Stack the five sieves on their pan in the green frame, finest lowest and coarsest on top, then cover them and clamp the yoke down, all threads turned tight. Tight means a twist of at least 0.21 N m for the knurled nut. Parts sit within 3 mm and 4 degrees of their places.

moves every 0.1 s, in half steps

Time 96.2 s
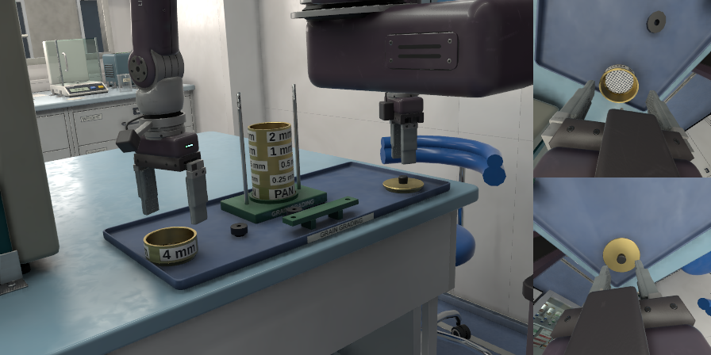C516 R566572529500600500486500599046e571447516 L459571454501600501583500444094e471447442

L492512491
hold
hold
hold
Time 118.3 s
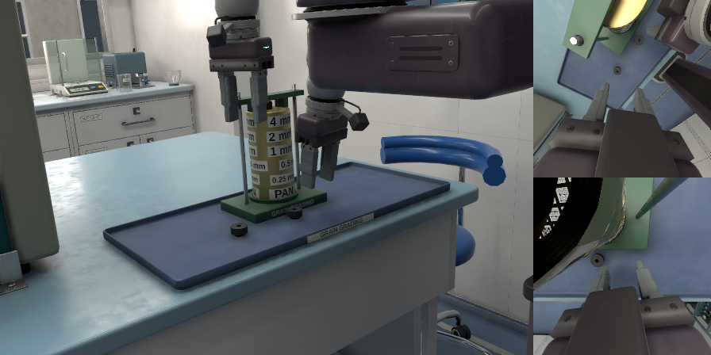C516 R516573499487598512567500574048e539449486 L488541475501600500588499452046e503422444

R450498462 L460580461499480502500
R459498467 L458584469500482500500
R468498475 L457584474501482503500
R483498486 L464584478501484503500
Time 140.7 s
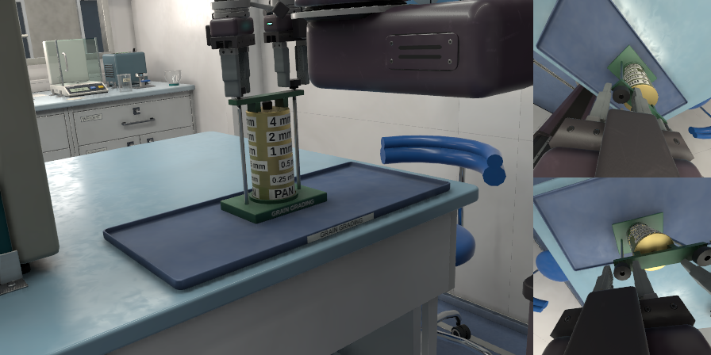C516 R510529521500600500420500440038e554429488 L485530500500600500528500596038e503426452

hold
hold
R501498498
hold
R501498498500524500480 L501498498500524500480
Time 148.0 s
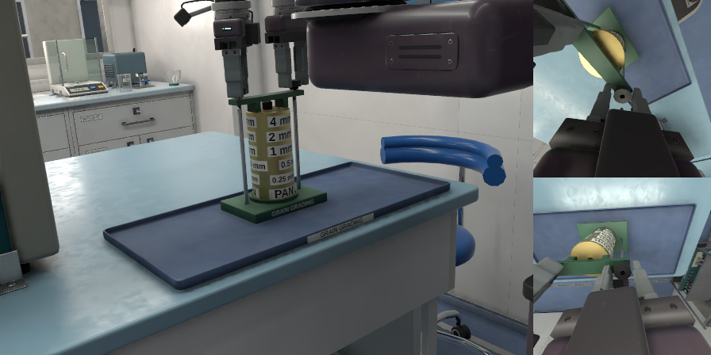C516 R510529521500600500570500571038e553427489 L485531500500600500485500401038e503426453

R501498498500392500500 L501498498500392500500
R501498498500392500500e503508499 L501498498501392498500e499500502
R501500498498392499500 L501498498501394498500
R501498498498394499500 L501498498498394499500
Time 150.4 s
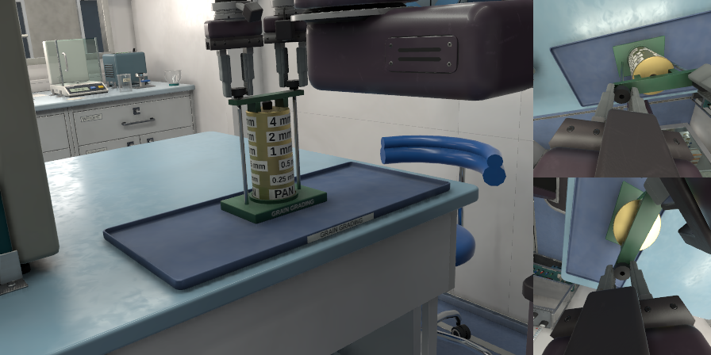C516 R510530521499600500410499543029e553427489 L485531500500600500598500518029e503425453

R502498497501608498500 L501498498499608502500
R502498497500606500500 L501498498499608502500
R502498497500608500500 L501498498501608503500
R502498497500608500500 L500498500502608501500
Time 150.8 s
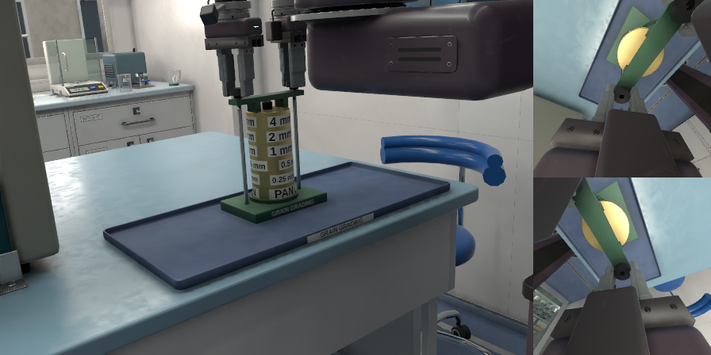C516 R510530521500600500471499596029e553427489 L485531500501600500579499439029e503425453

R502498497500608500500 L500498500501606503500
R502498497500608500500 L500498500501608503500
R502498497500606500500 L500498500502608501500
R502498497500608500500 L500498500502608501500
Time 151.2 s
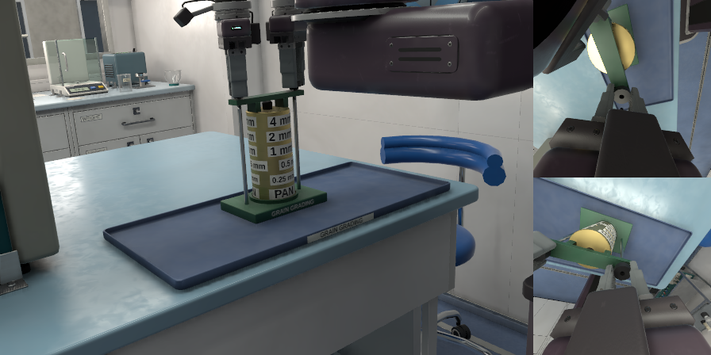C516 R510530521499600500551500586029e553427490 L485531500500600499508499400029e503426453

R502498497500608500500 L500498500502608501500
R502498497501608498500 L500498500502608501500
R502498497501608498500 L500498500502608501500
R502498497500600500500e503508499 L500498500502600501500e499500502
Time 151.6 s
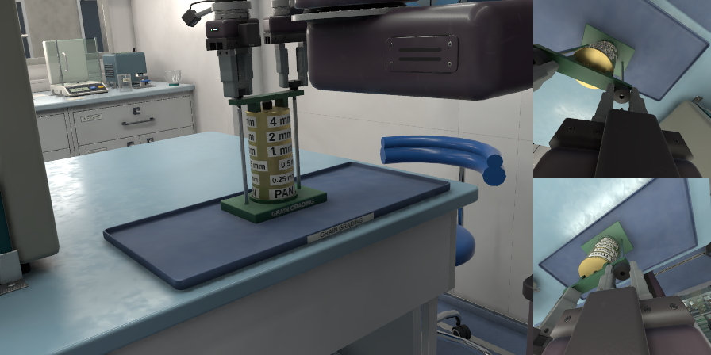C516 R510530521500600500596500530029e553427490 L485531500500600499439499420029e503426453

R502498497500562500500 L500498500502560501500
R502498497500512500510 L500498500502512501510
R502498497500456500509 L500498500502458501509
R502498497500412500500 L501498498502412501500
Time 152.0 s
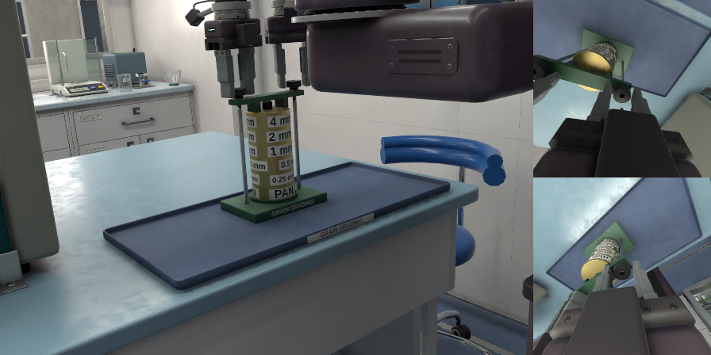C516 R510530521500600500598500518038e553428489 L485531500500600499430500428038e503426453

R501498498500394500500 L501498498503394499500
R501498498500392500500 L503498499501392498500
R501498498500392500500 L501498498500392500500
R501498498500392500500 L501498498500392500500
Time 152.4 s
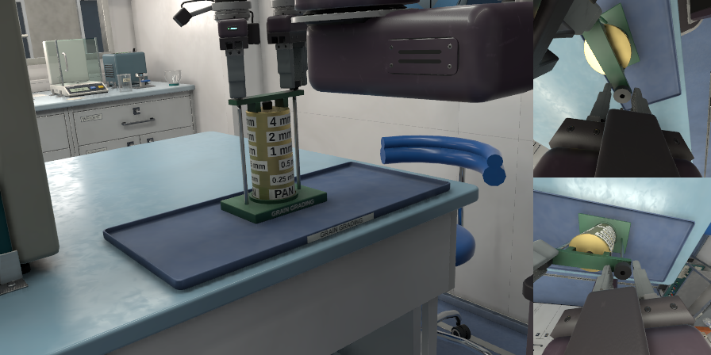C516 R510530521500600500544500590038e553428489 L485531500500600500516500401038e503425453

R501498498500394500500 L501498498501392498500
R501498498500394500500 L501498498501394498500
R501498498500392500500 L501498498498394499500
R501498498500392500500 L501498498498392499500
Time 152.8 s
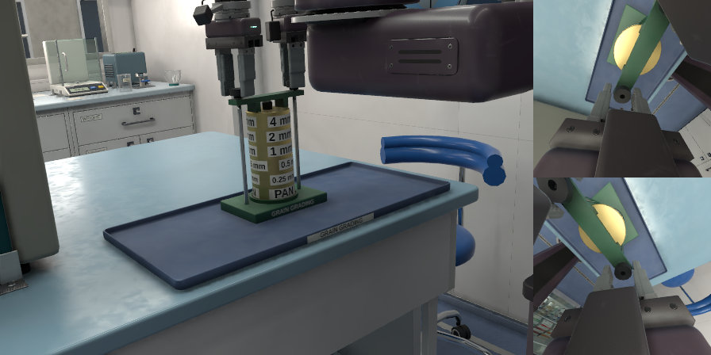C516 R510530521500600500464500593038e553427489 L485531500500600500584500445038e503425453

R501498498500394500500 L503500499501392498500
R501498498500392500500 L504500498501392498500
R501498498500392500500 L502498497500392500500
R503498499500392500500 L501496498500392500500
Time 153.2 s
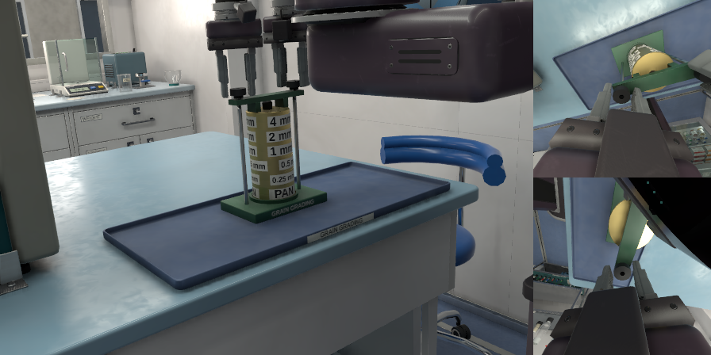C516 R510530521500600500407500536038e553427489 L485531500500600500597500526038e503425453

R504498498499394502500 L501498498501394498500
R501498498499394502500 L501498498501394498500
R501500498500392500500 L501498498501392498500
R501500498500400500500 L501498498500400500500
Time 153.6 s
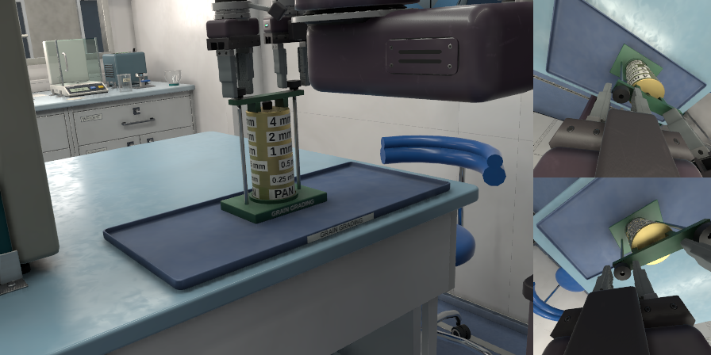C516 R510530521500600500410500456038e553427489 L485531500500600500547500588038e503425453

R501498498500440500500 L501498498500438500500
R501498498500480500500
hold
hold
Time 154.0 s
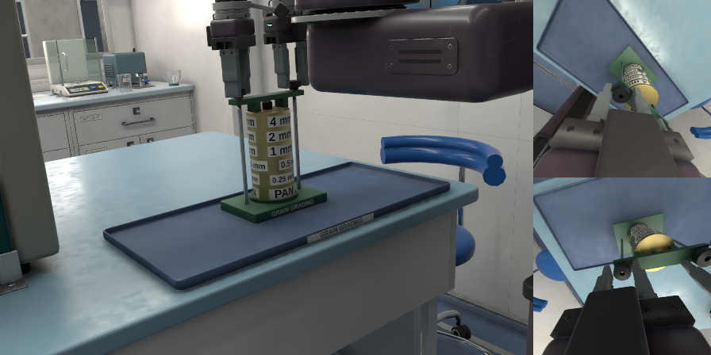C516 R510530521500600500420500440038e553427490 L485531500500600500530500595038e503425453

R501498498500546500480 L501500498500546500480
R501498498500592500500 L501500498500592500500
R501498498500608500500 L501498498500606500500
R501498498502608501500 L503498499500608500500
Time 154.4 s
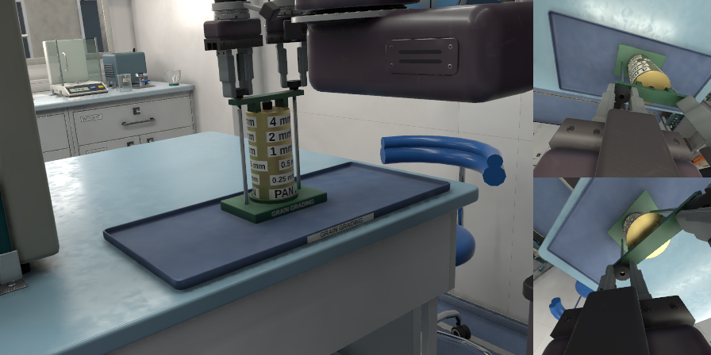C516 R510530521500600500400500503027e553427490 L485531500500600500582500557027e503425453

R501498498503608499500 L503498499501608503500
R501498498501608498500 L501498498501608503500
R501498498500608500500 L501498498499608502500
R503498499500608500500 L501498498499608502500
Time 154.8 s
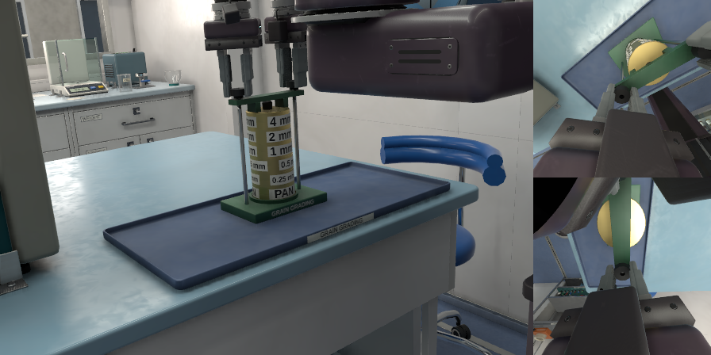C516 R510530521500600500435500576027e553427490 L485531500501600500597499477027e503425453

R504498498500606500500 L501498498501608503500
R504498498500608500500 L501498498501608503500
R504498498500608500500 L500498500501608503500
R504498498501608498500 L500498500501608503500
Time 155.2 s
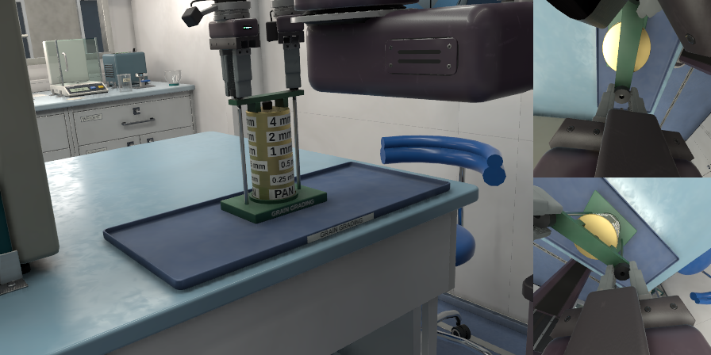C516 R510530521499600500512500599027e553427490 L485531500501600499548499412027e503426453

R504498498501608498500 L500498500501606503500
R502498497501608498500 L500498500502606504500
R503498495501606498500 L500498500502608504500
R503498495500606500500 L500498500502608501500
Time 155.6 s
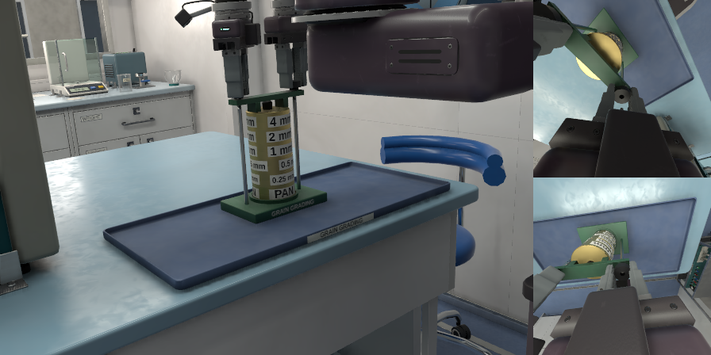C516 R510530522499600500582500558027e552427490 L485531500500600499468499405027e503426453

R503498495500608500500 L500498500502608501500
R503498495500600500500 L500498500502600501500
R503498495500562500500 L500498500502562501500
R501498494500514500511 L500498500502514501511
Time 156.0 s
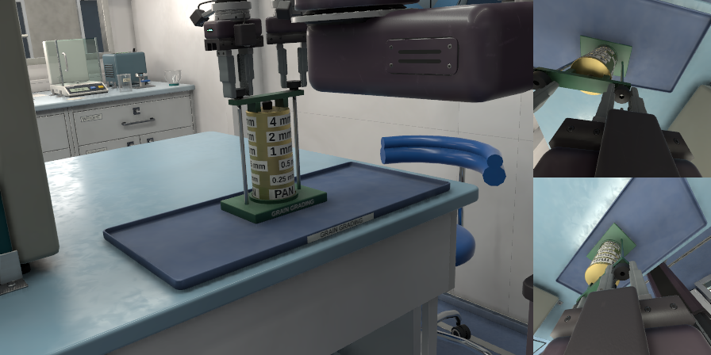C516 R510530522499600501600501503027e553427490 L485531500500600499421500439027e503426453

R501498494498456499500 L500498500502456501500
R501498494498412499500 L500498500502412501500
R501498498500394500500 L501498498501394498500
R501498498500392500500 L501498498501392498500
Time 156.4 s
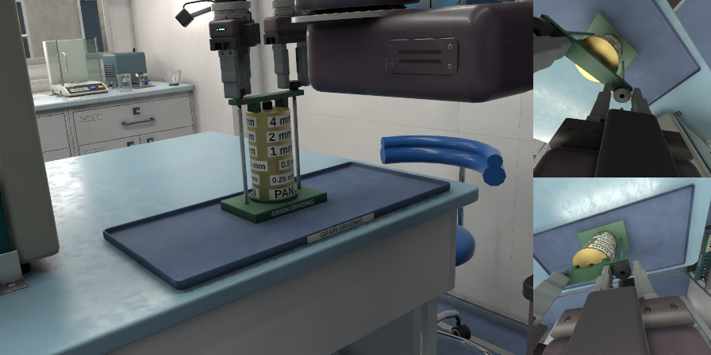C516 R510530521500600500577500564038e552427490 L485531500501600500475500403038e503426453

R501498498499392502500 L501500498500392500500
R501498498499392502500 L503500499500392500500
R503498499500392500500 L503498499500392500500
R503498499500392500500 L502498497500394500500
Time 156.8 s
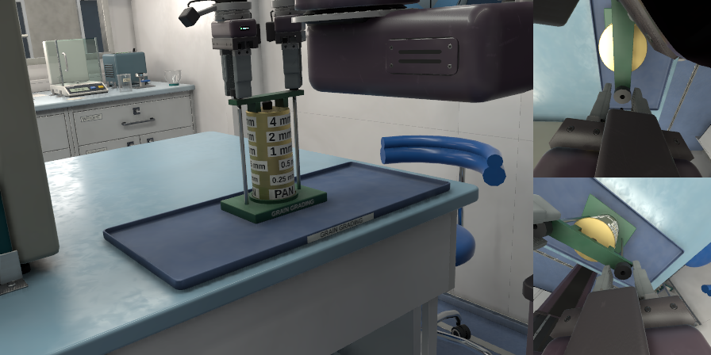C516 R510530521500600500515500599038e552427490 L485531500500600500546500411038e503426453

R501498498500394500500 L502498497501394498500
R501498498500394500500 L501498498501392498500
R501498498500392500500 L501498498498392499500
R501498498499392502500 L501498498498394499500
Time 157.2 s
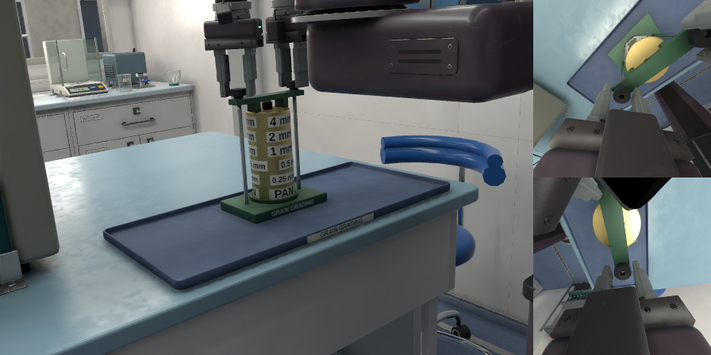C516 R510530521500600500429500570038e552427490 L485531500500600500599500484038e503426453

R501500498499392502500 L501498498501394498500
R503500499500394500500 L501498498501392498500
R502498497500394500500 L501498498500392500500
R502498497499392502500 L501498498500392500500
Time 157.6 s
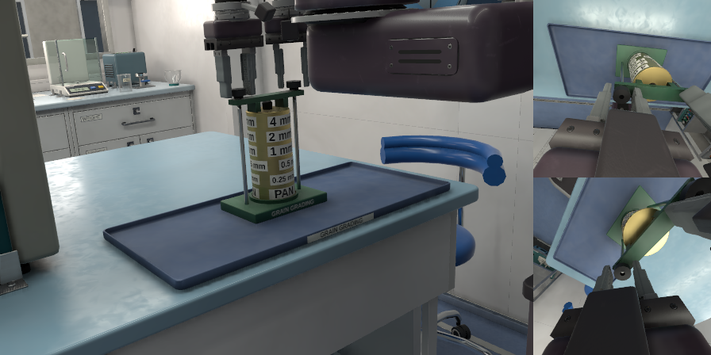C516 R510530521500600500400500495038e552427490 L485531500500600500578500562038e503426453

R501498498499392502500 L501498498501392498500
R501498498502400501500 L501498498501400498500
R501498498502440501500 L501498498500440500500
R501498498500480500500 L502498497500480500500
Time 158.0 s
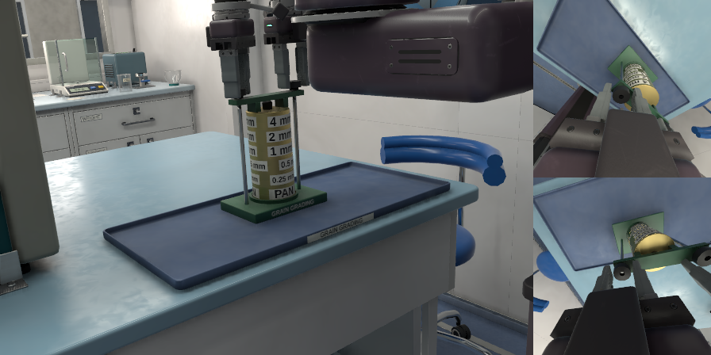C516 R510530521500600500420500441038e552427490 L485531500500600500531500595038e503426453

hold
hold
hold
hold
R501498498500546500480 L503500499500546500480
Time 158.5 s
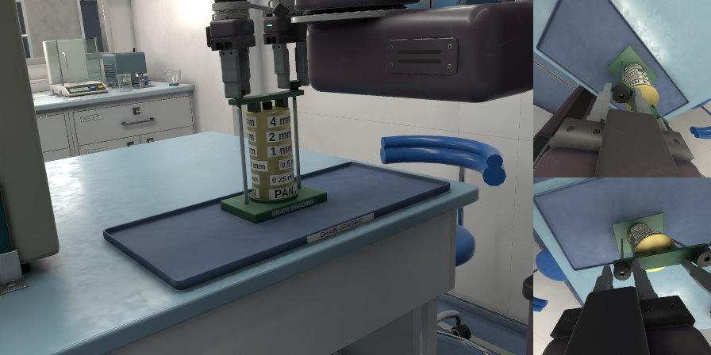C516 R510530521500600500417500445038e552427490 L485531500500600500535500594038e503425453

R501498498500592500500 L503500499502594501500
R501498498500606500500 L501498498501608503500
R501498498502608501500 L500498500499608502500
R501498498502608501500 L500498500500608500500
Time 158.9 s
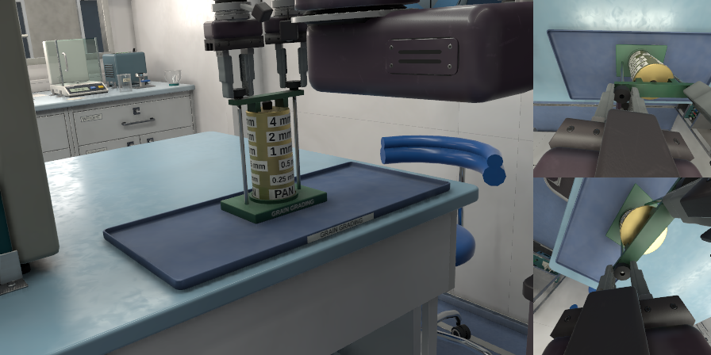C516 R510530521500600500403499523029e552427490 L485531500500600500593500538029e503426453

R501498498500608500500 L500498500502606501500
R501498498500608500500 L500498500501606503500
R502498497500608500500 L500498500501608503500
R504498498500608500500 L502498501501608503500
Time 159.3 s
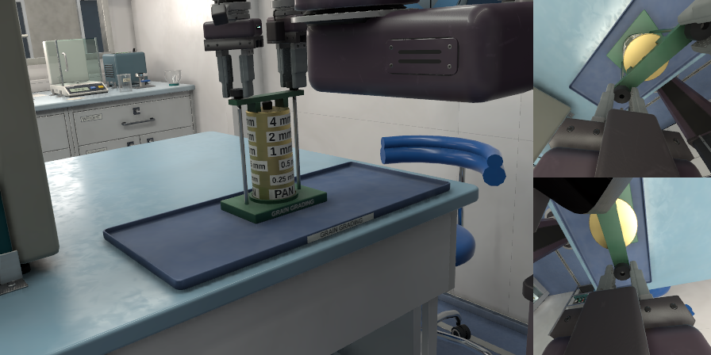C516 R510530521499600500452499588029e552426490 L485531500501600500590499457029e503426453

R504498498500608500500 L502498501501608503500
R504498498501608498500 L502498501501608503500
R504498498501606498500 L502498501502608501500
R502498497500606500500 L502498501502608501500
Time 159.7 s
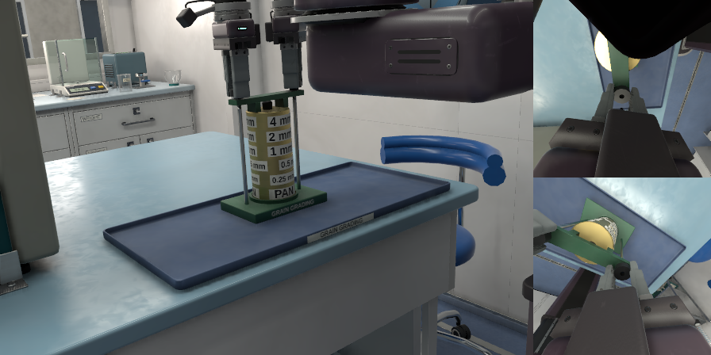C516 R510530521500600500532500595029e552426490 L485531500501600499529499404029e503426453

R502498497500608500500 L502498501503606502500
R502498497500608500500 L502498501503606502500
R503498495500608500500 L502498501502608501500
R503498495501608498500 L502498501502608501500
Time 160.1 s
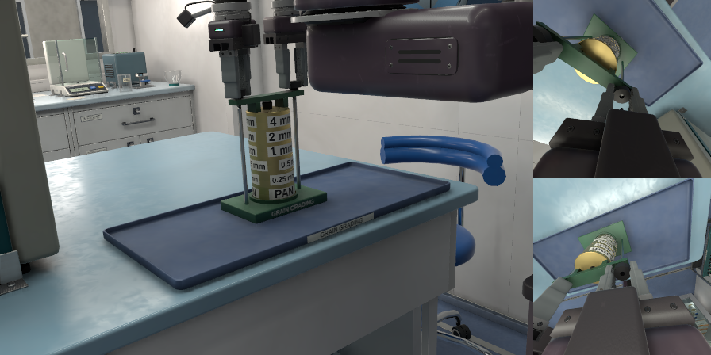C516 R510530522499600500592500540029e552426490 L485531500500600499449499414029e503426453

R503498495501600498500 L502498501502600501500
R503498495500560500500 L502498501502562501500
R503498495498512499510 L502498501502514501510
R501498494498458499509 L502498501502456501509
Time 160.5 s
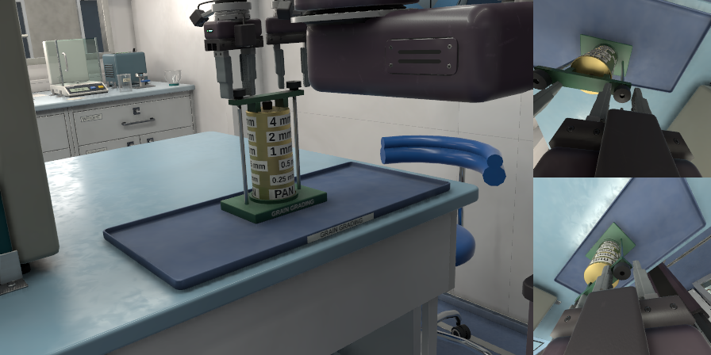C516 R510530521500600500599500510039e552426490 L485531500500600500425500434038e503426453

R500498496500412500500 L501498498503412499500
R501498498499394502500 L502498497501396498500
R501498498499392502500 L501498498500392500500
R503500499500392500500 L501498498500392500500
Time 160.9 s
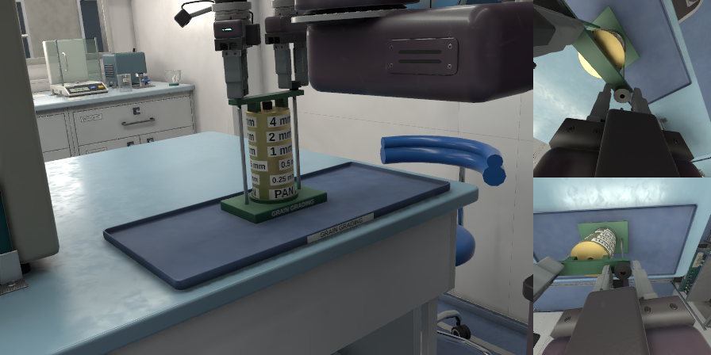C516 R510530521499600500570500572038e552426490 L485531500500600500485500401038e503426453

R503500499500392500500 L501498498501392498500
R501498498500392500500 L501500498501392498500
R501498498500392500500 L501500498498392499500
R501498498500394500500 L501498498498392499500
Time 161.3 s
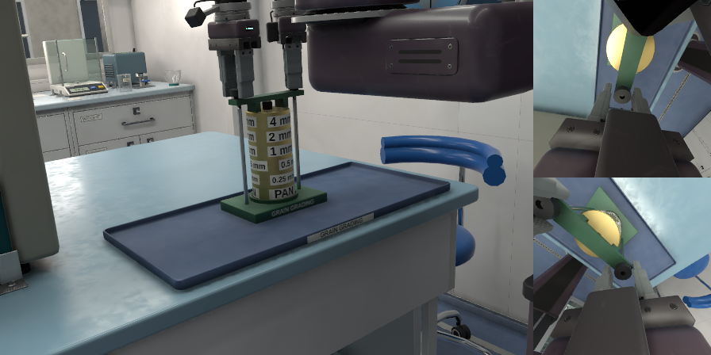C516 R510530521500600500483500599038e552426490 L485531500500600500571500430038e503426453

R501498498500394500500 L501498498500392500500
R501498498500392500500 L502498497500394500500
R501498498500392500500 L502498497501394498500
R501498498499392502500 L501498498501392498500
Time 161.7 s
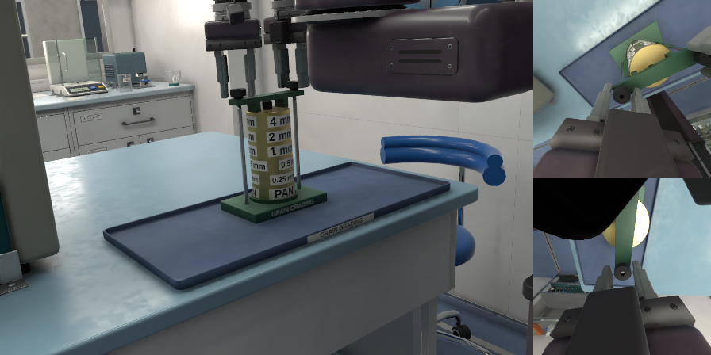C516 R510530521500600500416500554038e552426490 L485531500500600500600500505038e503426453

R501498498499392502500 L501498498500392500500
R503498499500394500500 L503498499500392500500
R501498498500394500500 L503498499501392498500
R501498498499392502500 L501498498501394498500
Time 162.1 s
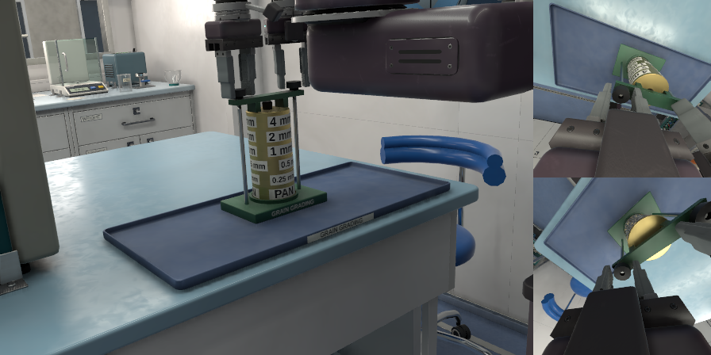C516 R510530521500600500403500474038e552426490 L485531500500600500563500578038e503426453

R501498498499400502500 L499498497501400498500
R501498498500440500500 L501498498500438500500
R501498498500480500500 L502498497500480500500
hold
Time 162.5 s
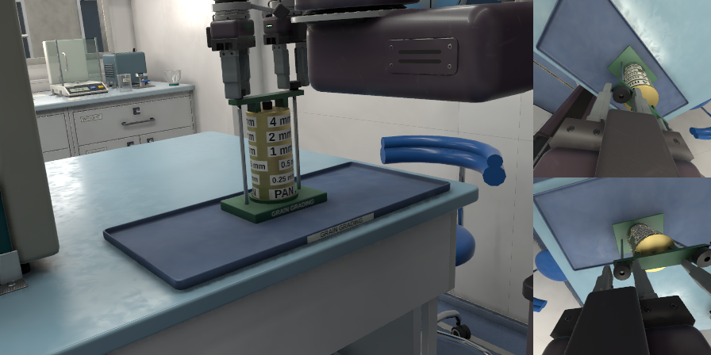C516 R510530521500600500420500440038e552426490 L485531500500600500530500596038e503426453

hold
R502498497502546501480 L503498499500548500480
R502498497502592501500 L503500499500594500500
R501498498500608500500 L500500500502606501500
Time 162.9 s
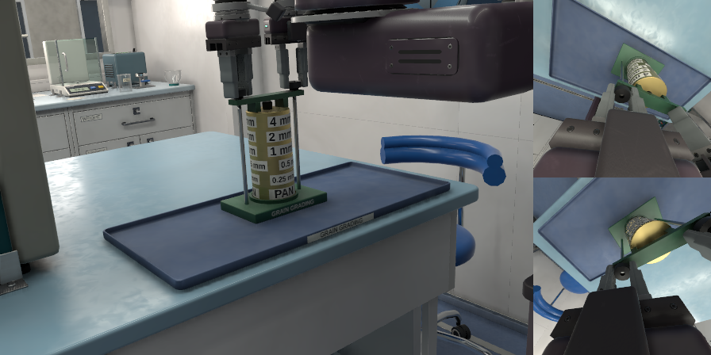C516 R510530521500600500402500481027e552426490 L485531500500600500569500573028e503426453

R501498498500610500500 L500500500501608503500
R501498498500608500500 L503498499499608502500
R501498498500606500500 L501498498499608502500
R501498498501608498500 L501498498499608502500
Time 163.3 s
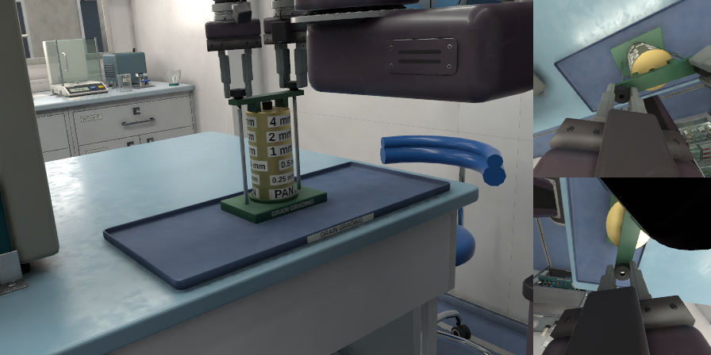C516 R510530521499600500420499560027e552426490 L485531500501600500600499498027e503426453

R503498499501608498500 L501498498499608502500
R504498498501608498500 L501498498501608503500
R504498498501608498500 L501498498501608503500
R504498498500606500500 L500498500501608503500
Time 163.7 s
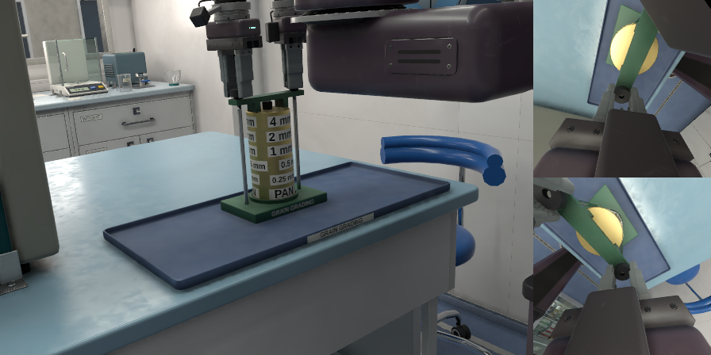C516 R510530521499600500491500600027e552426490 L485531500501600500565499424027e503426453

R504498498500606500500 L500498500501608503500
R504498498501608498500 L500498500502608504500
R502498497501608498500 L500500500502606504500
R503498495500608500500 L500500500502606504500
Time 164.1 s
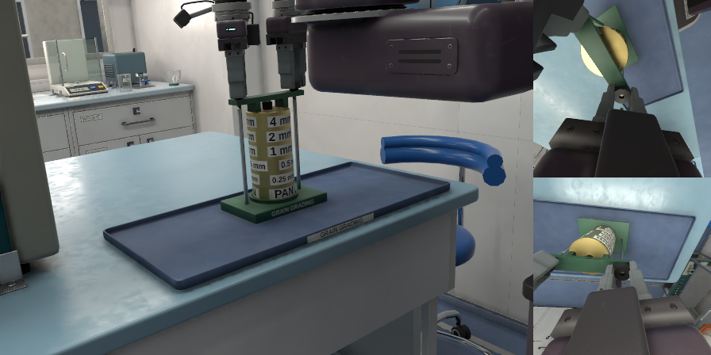C516 R510530522499600500568500574027e552426490 L485531500500600499488499401027e503426453

R503498495500608500500 L500500500503608502500
R503498495501608498500 L500498500502608501500
R503498495500600500500 L500498500502600501500
R503498495498560499500 L500498500502562501500
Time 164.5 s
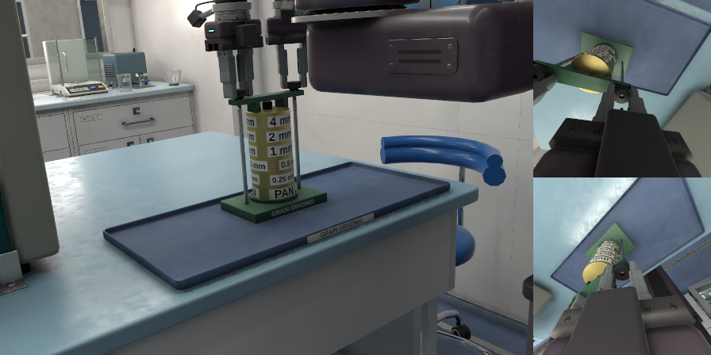C516 R510530522499600501599501512027e552426490 L485531500500600499427499432027e503426453

R501498494498512499511 L500498500502514501511
R501498494498458499500 L500498500503456499500
R501498498500412500500 L501500498503412499500
R501498498500394500500 L501500498500396500500
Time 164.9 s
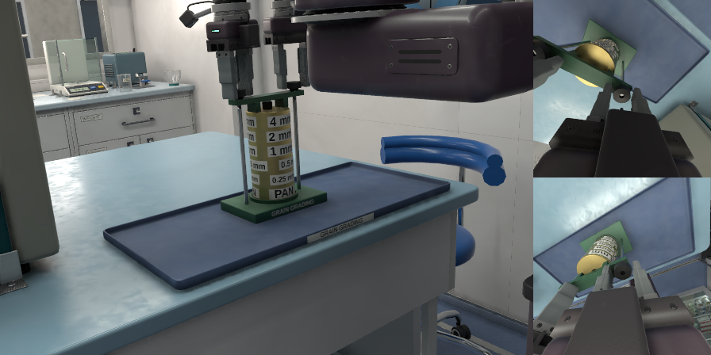C516 R510530521500600500588500547038e552426490 L485531500500600500455500411038e503426453

R501498498500392500500 L503498499500392500500
R503500499500394500500 L503498499500392500500
R503500499500394500500 L501498498500392500500
R501498498500392500500 L501498498501392498500
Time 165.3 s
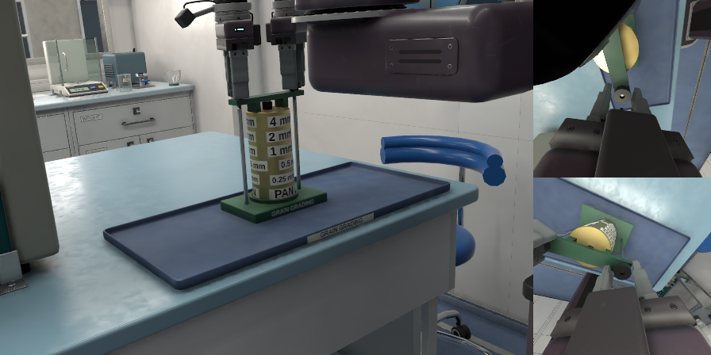C516 R510530521500600500525500597038e552426490 L485531500500600500537500407038e503426453

R501498498500392500500 L501498498501394498500
R502498497498392499500 L501498498500394500500
R502498497500394500500e503508499 L501498498500392500500e501500503
R501498498499394502500 L501498498501392498500
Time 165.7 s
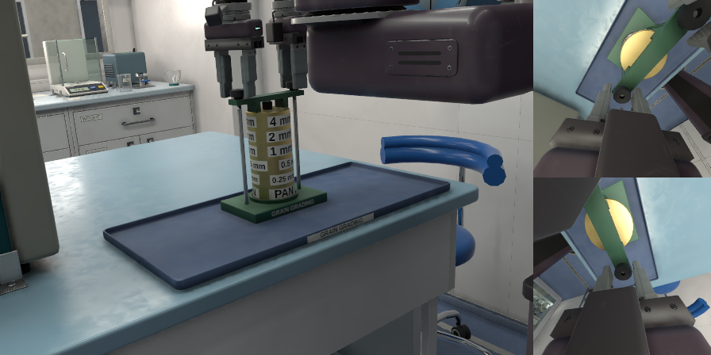C516 R510530521500600500445500584038e552427490 L485531500500600500593500464038e503426453

R501498498500392500500 L501498498501394498500
R501498498500392500500 L501498498499394497500
R501498498500392500500 L501500498499392497500
R501498498499394502500 L501500498500392500500
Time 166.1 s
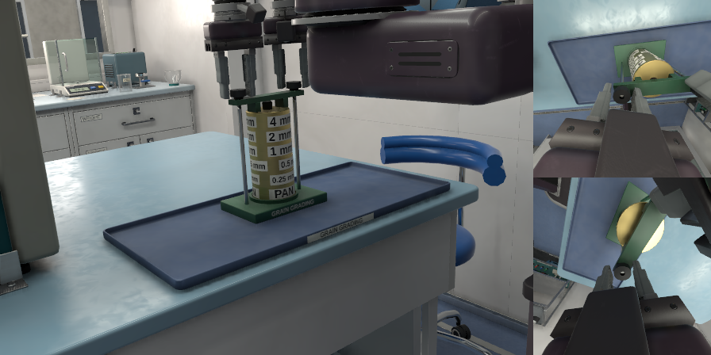C516 R510530521500600500403500526038e552427490 L485531500500600500593500536038e502426453

R501498498499394502500 L504498498500392500500
R503498499500392500500 L504498498501392498500
R503498499500400500500 L501498498501400498500
R501498498499440502500 L501498498500440500500
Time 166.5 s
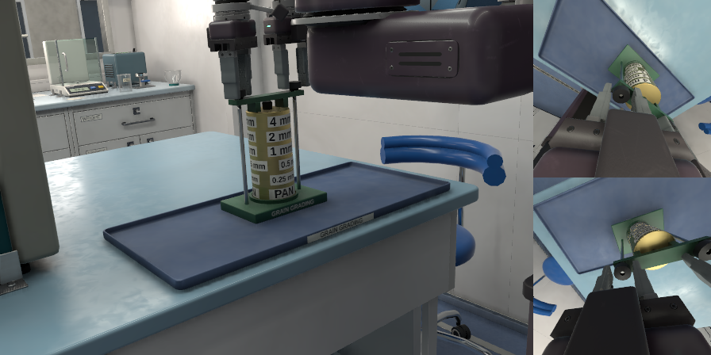C516 R510530521500600500417500444038e552427490 L485531500500600500534500594038e503426453

R501498498499480502500 L501498498500480500500
hold
hold
R501500498502528501480 L501498498500530500480
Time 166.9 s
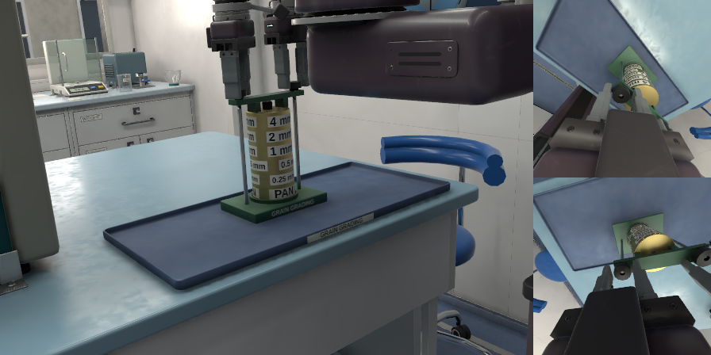C516 R510530521500600500418500443036e552427490 L485531500500600500533500594038e503426453

R501500498503556499500 L501498498500556500500
R502498497501564498500 L501498498500564500500
R502498497500564500500 L503498499502564501500
R502498497500566500500 L503498499502564501500
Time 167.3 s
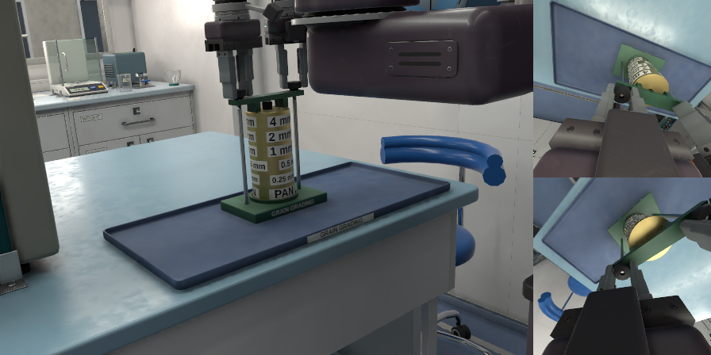C516 R510530521500600500401500488029e552427490 L485531500500600500573500568029e503426453

R502498497500566500500 L503498499500566500500
R502498497500564500500 L501498498500566500500
R502498497500564500500 L501498498502564501500
R502498497500564500500 L501498498501564503500
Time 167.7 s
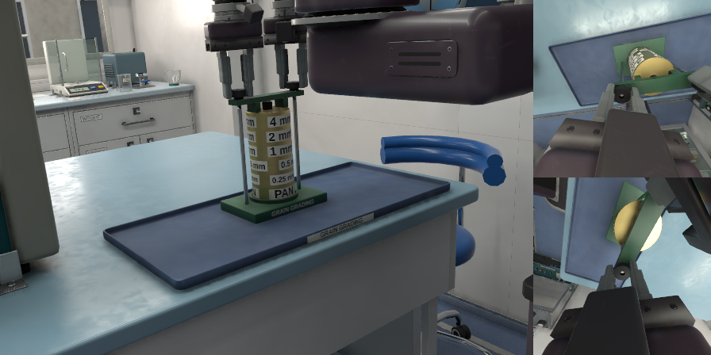C516 R510530521499600500407499537029e552427490 L485531500500600500597500524029e503426453

R502498497500564500500 L501498498499564502500
R502498497500564500500 L501498498499564502500
R502498497500566500500 L501498498502564501500
R502498497500566500500 L501498498502564501500
